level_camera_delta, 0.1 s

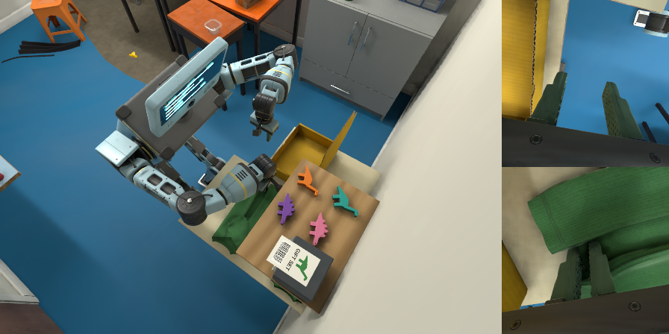R 22 1162 502, 1 100 0, -56 0 -83, 10. L 23 1035 693, 0 100 0, -80 0 59, 40. Base. Camera 1936, -3 89 46, 100 3 0

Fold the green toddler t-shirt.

R498503498500501500498 L500500500
